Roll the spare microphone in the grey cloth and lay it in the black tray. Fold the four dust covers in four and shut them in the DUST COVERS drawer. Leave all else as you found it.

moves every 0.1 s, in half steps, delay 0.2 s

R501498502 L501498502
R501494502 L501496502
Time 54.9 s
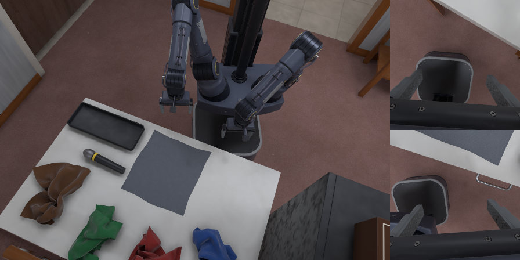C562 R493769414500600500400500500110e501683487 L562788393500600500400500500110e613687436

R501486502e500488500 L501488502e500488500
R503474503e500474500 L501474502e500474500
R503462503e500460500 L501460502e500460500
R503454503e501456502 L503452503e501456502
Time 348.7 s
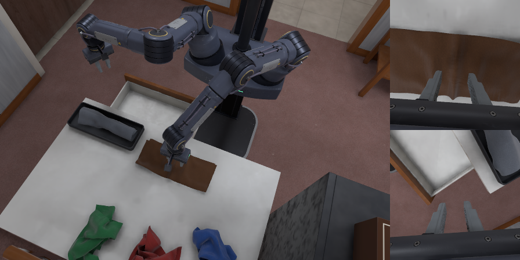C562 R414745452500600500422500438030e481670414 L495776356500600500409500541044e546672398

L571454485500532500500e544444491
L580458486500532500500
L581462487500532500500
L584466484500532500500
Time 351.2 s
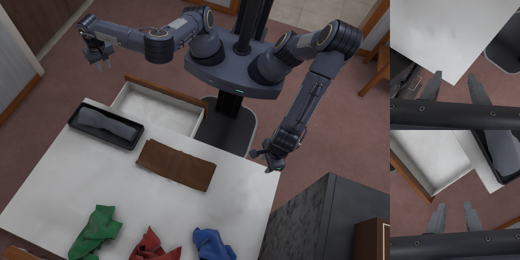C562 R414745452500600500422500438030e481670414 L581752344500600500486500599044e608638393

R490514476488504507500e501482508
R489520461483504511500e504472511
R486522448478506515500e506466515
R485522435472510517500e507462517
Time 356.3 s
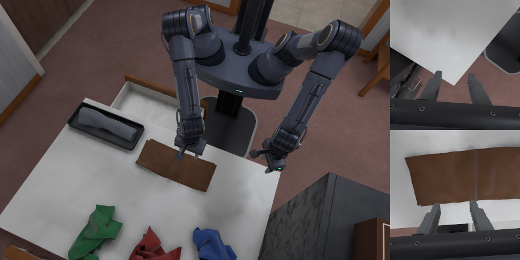C562 R511762356499600500407499537050e499656416 L581752344500600500486500599044e608638393

R540536471
R532534477
R529534480
R525534482
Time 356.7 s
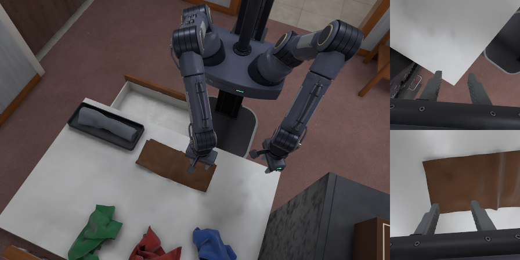C562 R520769349499600501407499537054e506665409 L581752344500600500486500599044e608638393

R522534485
R516534487
R513534490
R507524495
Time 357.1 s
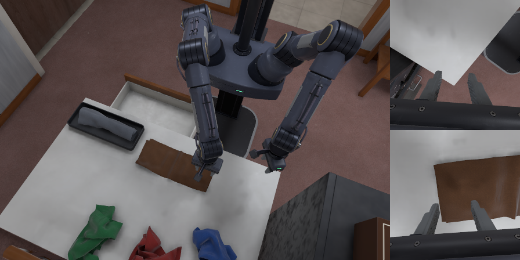C562 R525777345499600501407499537054e510673406 L581752344500600500486500599044e608638393

R502510499
hold
hold
hold
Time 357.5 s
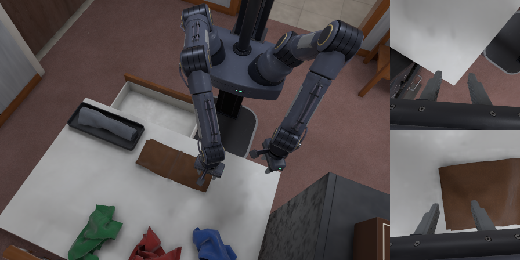C562 R527781344499600500407499537054e511676405 L581752344500600500486500599044e608638393

R499510503
R499522503
R499528503
R501522502
R501516502
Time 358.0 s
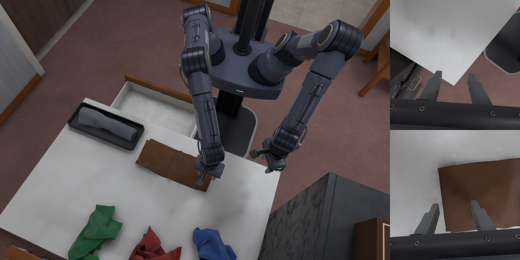C562 R526784344499600501407499537054e511678404 L581752344500600500486500599044e608638393

R499512503
hold
hold
hold
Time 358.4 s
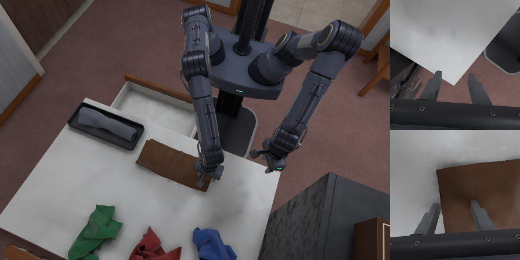C562 R527787344499600500407499537054e511680403 L581752344500600500486500599044e608638393

R497506503499500498496
R495506504499500498491
R493506505
R496506506499500498492
R496506506
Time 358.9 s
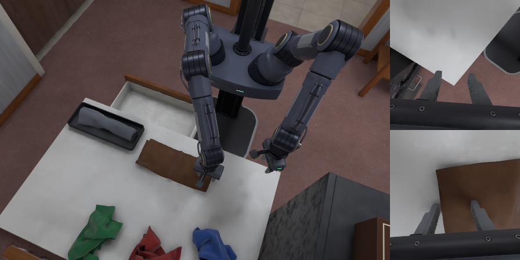C562 R526787344499600500407499537045e511680403 L581752344500600500486500599044e608638393

R496506506499500498492
R496506506
R498506505499498498497
R496506506
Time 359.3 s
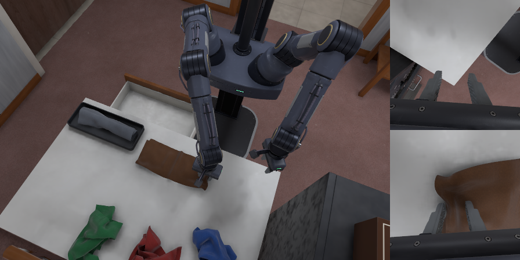C562 R525787344499600500407499538033e510679404 L581752344500600500486500599044e608638393

R496506506500500500494
R494506507
R496506506499500498496
R494506507
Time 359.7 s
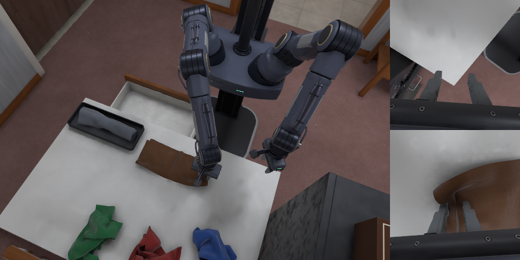C562 R524787344499600500407499537025e510679404 L581752344500600500486500599044e608638393

R496506506501500497495
R494506507
R496506506500500500495
R494506507
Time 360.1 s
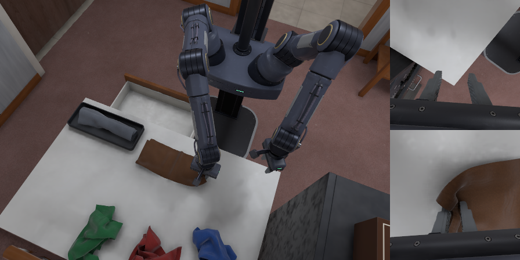C562 R523787345500600500407500537016e509679404 L581752344500600500486500599044e608638393

R494506507500500500493
R492506507
R490506508502500499494
R490506508500498500494
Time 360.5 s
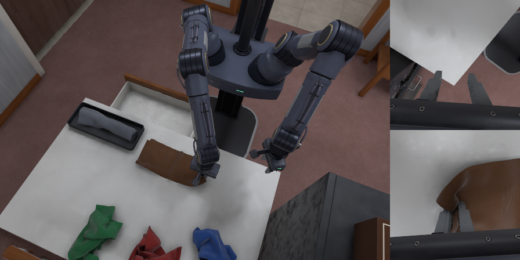C562 R523787345500600500407500538011e508678404 L581752344500600500486500599044e608638393

R490506508500500500495
hold
hold
hold
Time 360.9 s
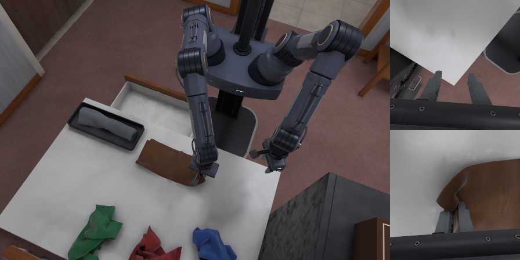C562 R521787345500600500407500538010e507677404 L581752344500600500486500599044e608638393

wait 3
R492494507499498498500
R488482509
R488470509499500496500
R490466508498500494500e474478510
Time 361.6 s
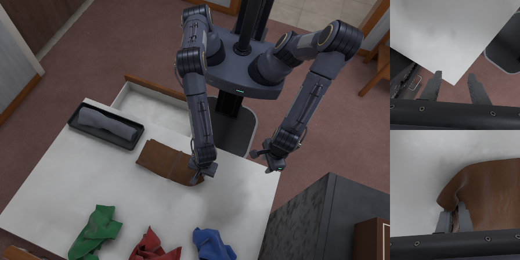C562 R520785346501600499407501537010e506676405 L581752344500600500486500599044e608638393

R490466506498500494500e470480512
R488468507499500496500
R490466506500500496500
R490468506500500496500
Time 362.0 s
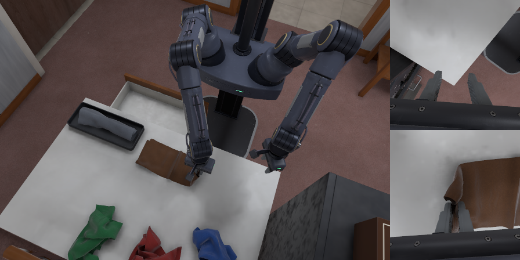C562 R518779347504600498407504537010e501671408 L581752344500600500486500599044e608638393

R493480505499500496500
hold
hold
hold
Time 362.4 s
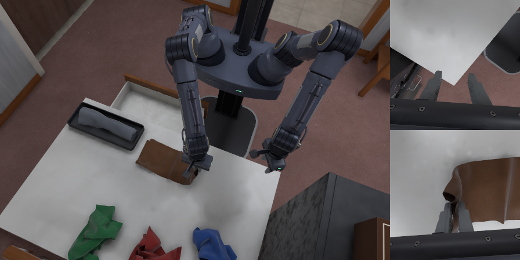C562 R517775348506600498407507537010e498668409 L581752344500600500486500599044e608638393

hold
R491484506499500496500
R484470508497500493500
R477462511496500491500
R473468513496500491500
R471470514496500491500
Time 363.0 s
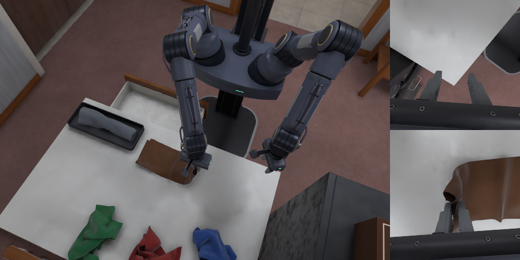C562 R515771348509599496408510537010e494664412 L581752344500600500486500599044e608638393

R471472514496502491500
R469476514496502491500
R467480515496500491500
R464482516496500489500
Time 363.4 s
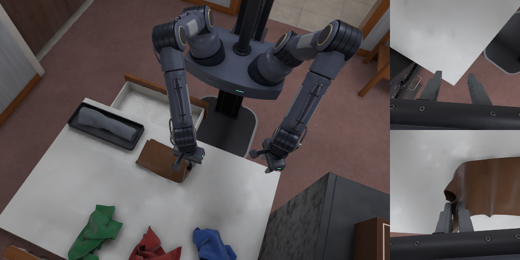C562 R509765351516599494409517537010e486660417 L581752344500600500486500599044e608638393

R464484516495500487500
R460486518494500485500
R456486519493500483500
R456488519493500483500
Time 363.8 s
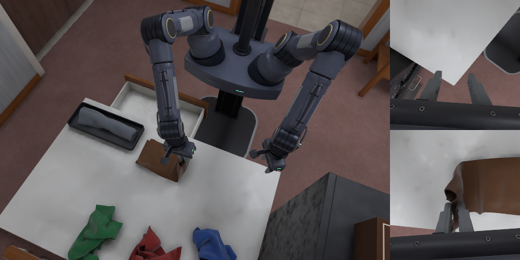C562 R502762354524597490410526536010e476659423 L581752344500600500486500599044e608638393

R458492519494500485500
R458498519495500487500
R462500517495500487500
R464506516496500489500
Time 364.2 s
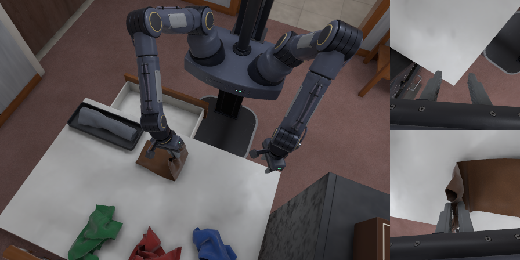C562 R493760357534593486414537535010e466660430 L581752344500600500486500599044e608638393

R462510517496500489500
R464512516496500489500
R462514517496500489500
R465514516496500489500
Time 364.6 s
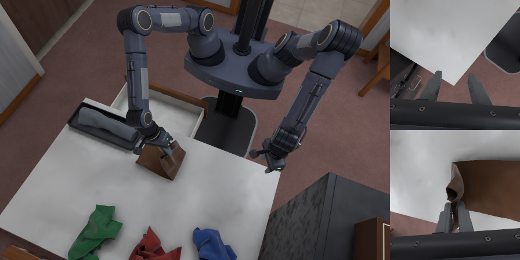C562 R485762360542589483417545533010e458664434 L581752344500600500486500599044e608638393

R468516517496500489500
R470518516496500491500
R471522514497500493500
R473524513498500494500
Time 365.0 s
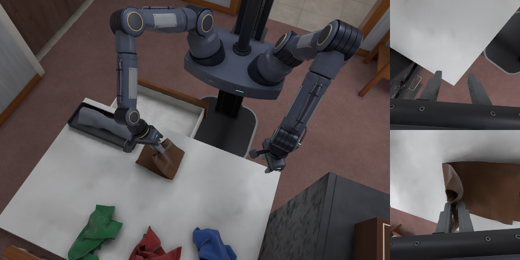C562 R478765363549585481421553532010e451670439 L581752344500600500486500599044e608638393

R473528513498500494500
R471530514498500494500
R475534512498500494500
R477536511496500495500
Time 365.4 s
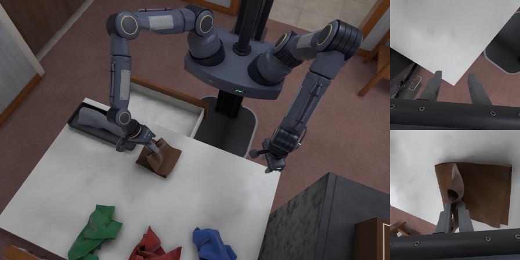C562 R472771366553582479423557531010e447676441 L581752344500600500486500599044e608638393

R478536511498500494500
R488520507
R497508503
hold
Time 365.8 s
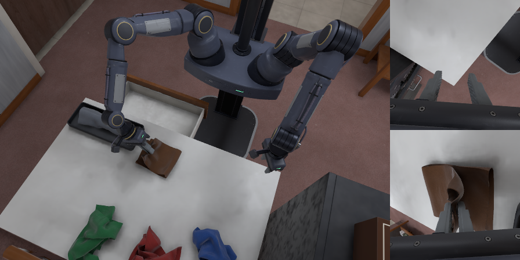C562 R467778368556580478426560530010e444683442 L581752344500600500486500599044e608638393

hold
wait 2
R503496501
hold
hold
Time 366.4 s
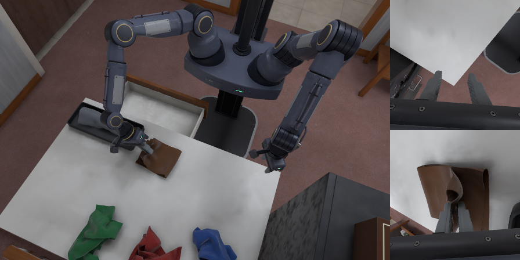C562 R467779368556580478426560530010e444683442 L581752344500600500486500599044e608638393

hold
R495506504
R488512507498500501517
R490512506
hold
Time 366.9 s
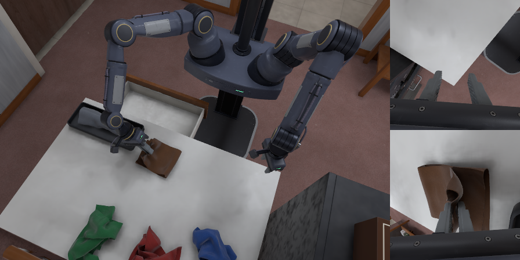C562 R466779368556580478426560530010e443684442 L581752344500600500486500599044e608638393

hold
hold
hold
hold
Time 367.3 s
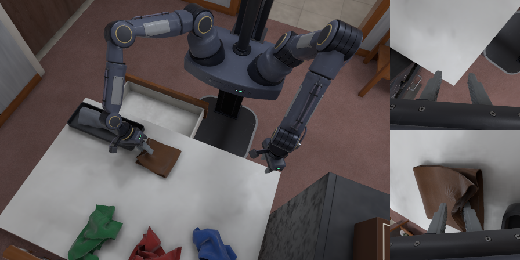C562 R465780368556580478426560529027e443684442 L581752344500600500486500599044e608638393

R497496503
R493496505
R488494507
R484494508
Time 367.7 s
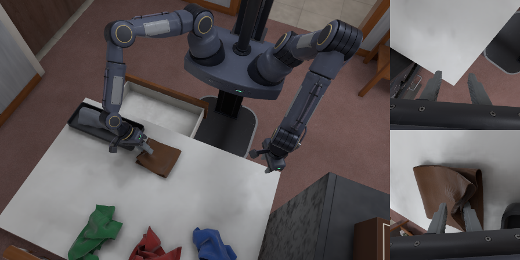C562 R464780369556580478426560529027e443684442 L581752344500600500486500599044e608638393

R482492509
R480492510
R477490511
R473486513
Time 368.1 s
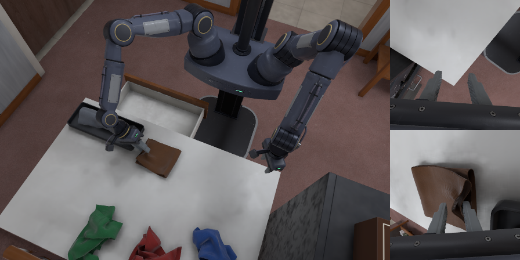C562 R460779370556580477426560529027e442684444 L581752344500600500486500599044e608638393

R473482513
R477480511
R484478508502500506500
R490474506504500511504
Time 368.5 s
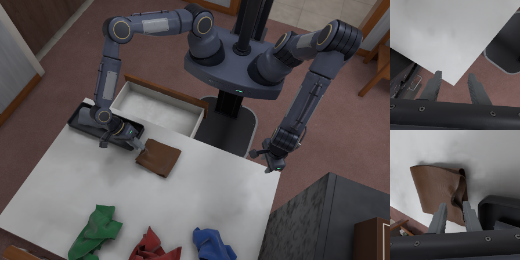C562 R455776372556580477426560529027e441683446 L581752344500600500486500599044e608638393

R495468504505500513500
R495464504506500515506
R497458503508500514500
R499456503505500513500
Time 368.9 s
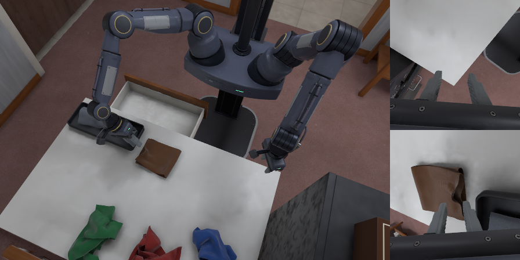C562 R453770373549585480421553531027e444675446 L581752344500600500486500599044e608638393

R499472503503500507500
hold
hold
hold
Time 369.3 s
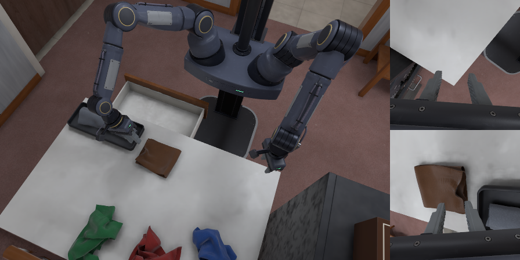C562 R452765373544588482418547533033e446669446 L581752344500600500486500599044e608638393

hold
hold
R531502490504500511505
R558506477509500522509e538472461
R573506471511500528500
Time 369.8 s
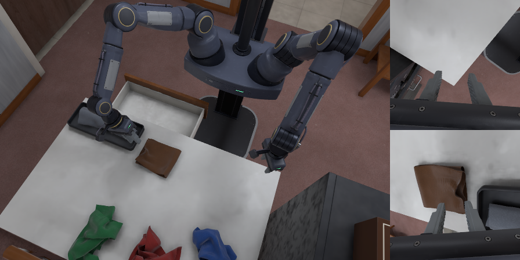C562 R454765373541590483417545534033e448668445 L581752344500600500486500599044e608638393

R567510474511500528507
R561512476511500528500
R558512477510500526500
R558512477509500522500
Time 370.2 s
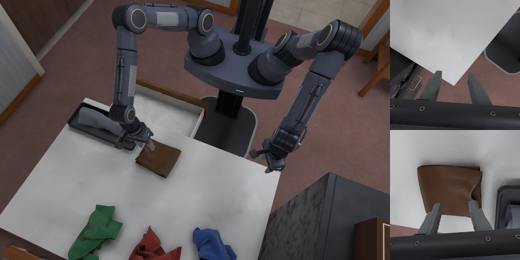C562 R467767367523597491410525536047e459662434 L581752344500600500486500599044e608638393

R555514481507500519500
R549518483507500517500
R547520484507500517503
R547522482507500517500
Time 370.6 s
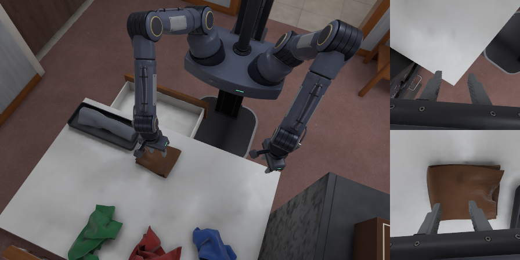C562 R478771362509600497408510537047e472661424 L581752344500600500486500599044e608638393

R543524483505500517500
R542526486504500516500
R536526488506500515500
R521516494
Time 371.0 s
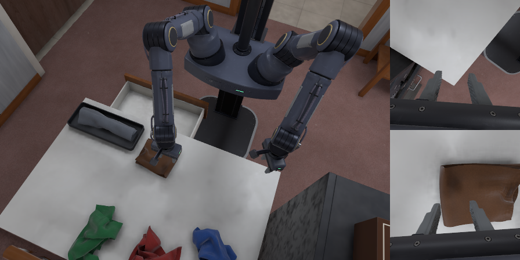C562 R488776358497600501407497537050e485663415 L581752344500600500486500599044e608638393

R508506499
hold
hold
hold
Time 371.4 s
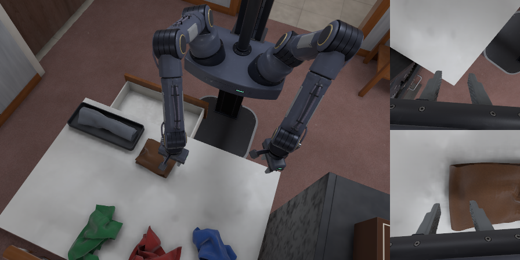C562 R490778357494600503408493537050e489666413 L581752344500600500486500599044e608638393

hold
hold
R499500503
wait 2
R499498503
hold
R499504503
R501516502
R501526502
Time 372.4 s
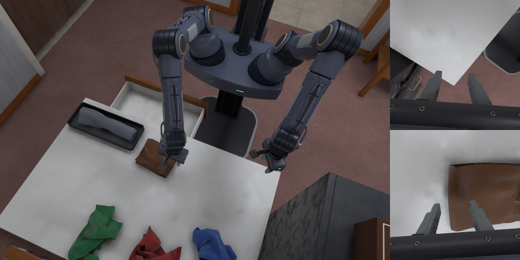C562 R490778357494600503407493537050e489666413 L581752344500600500486500599044e608638393

R501528502
R499522503
R499518503
R499516503
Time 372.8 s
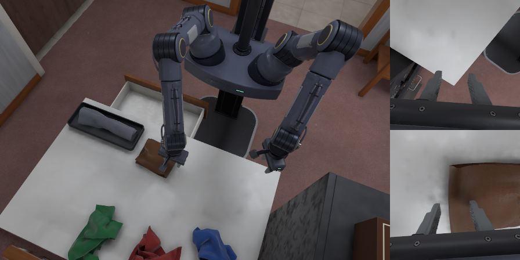C562 R490783357494600503408493537050e489669411 L581752344500600500486500599044e608638393

R500514500
R501508502
R501504502
hold
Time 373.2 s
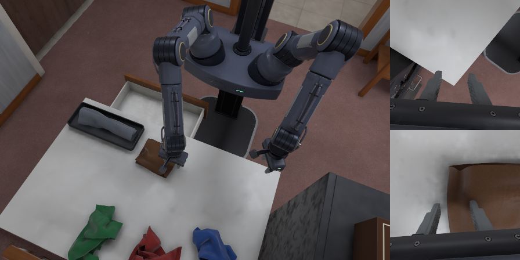C562 R490786357494600503408493537049e489671410 L581752344500600500486500599044e608638393

hold
R499504503501500502496
R497504503501500502491
hold
R493504505500500500494
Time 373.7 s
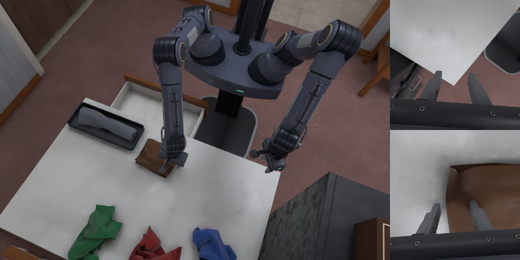C562 R490787357494600503407493537042e489671410 L581752344500600500486500599044e608638393

R491504506
R493502505500500500492
R496502506
R498504505500500500497
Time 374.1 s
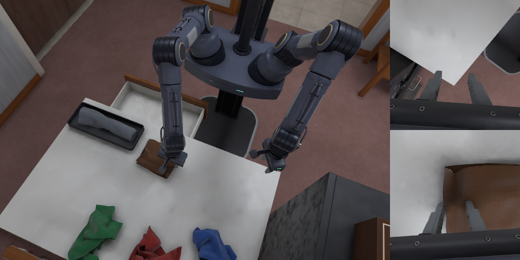C562 R489787358494600503407493537029e488671410 L581752344500600500486500599044e608638393

hold
R498504505500500500495
R496504506
R496504506500500500494
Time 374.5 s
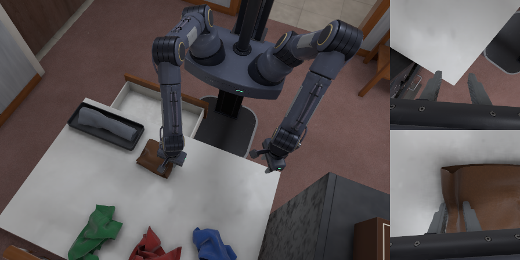C562 R488786358493600503408493537022e488671410 L581752344500600500486500599044e608638393

R496504506
R496504506500500500493
R494504507
R494504507500500500493
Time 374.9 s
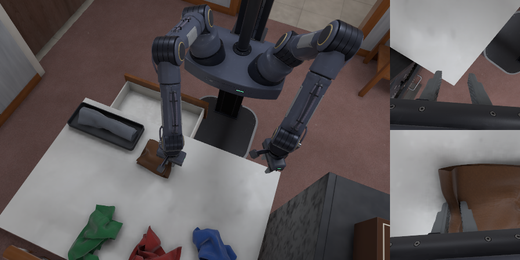C562 R488786358493600503407492537015e488671411 L581752344500600500486500599044e608638393

R494504507
R494504507500500500493
R492504507500500500493
R492504507500500500494
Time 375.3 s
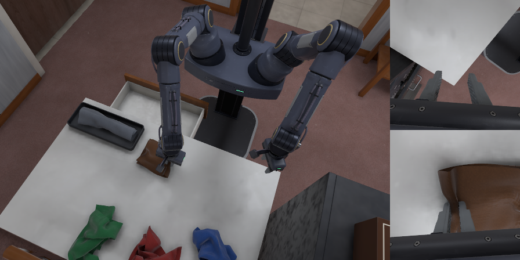C562 R487786359493600502407492537012e488670411 L581752344500600500486500599044e608638393

hold
hold
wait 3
R496494506
R496484506
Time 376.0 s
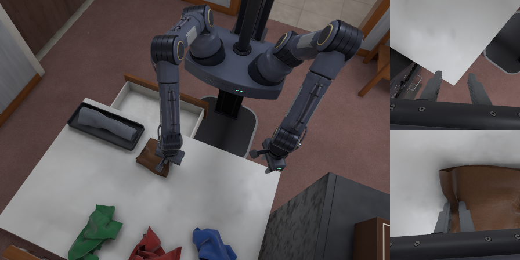C562 R486786359493600502407492537012e487670411 L581752344500600500486500599044e608638393

R494474507
R492470507501500497495
R490464508
R488460509500500500500
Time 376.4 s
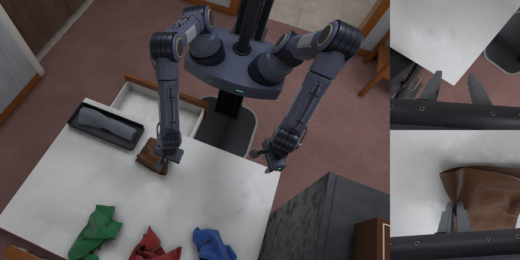C562 R485782360493600503407493537005e486667413 L581752344500600500486500599044e608638393

R487454511
R482450514
R475446518500500500490
R470440522
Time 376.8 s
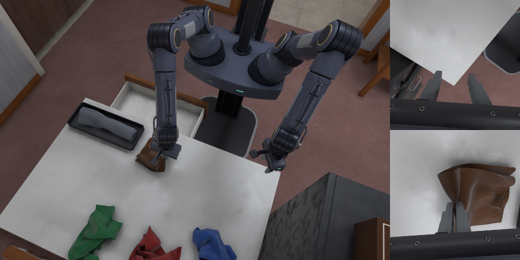C562 R482773362493600503407493537004e485661417 L581752344500600500486500599044e608638393

R469438525
R473438525
R478434530
R481430533e485460549
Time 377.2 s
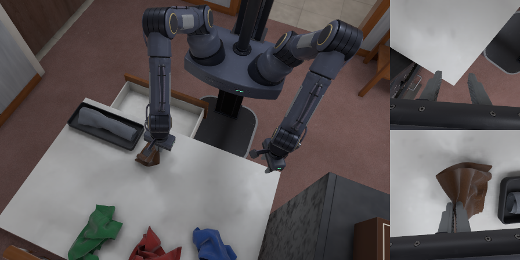C562 R476761366493600502407493537004e481652425 L581752344500600500486500599044e608638393

R484426541
R486428546
R490440551
R492456555
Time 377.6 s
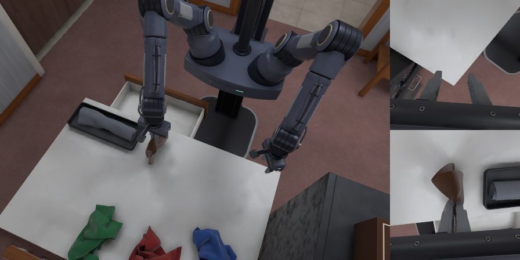C562 R472747374493600502407493537004e479642436 L581752344500600500486500599044e608638393

R493474559
R495486564
R498494572
R500494577
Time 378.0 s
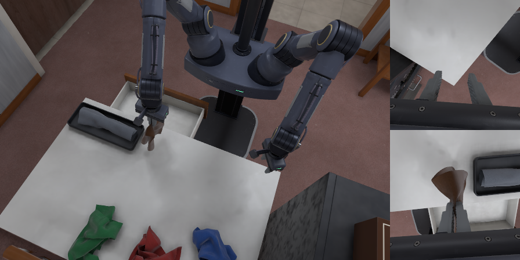C562 R471741385493600502407493537004e479635447 L581752344500600500486500599044e608638393

R502496581
R500496582
R497496579
R491498576
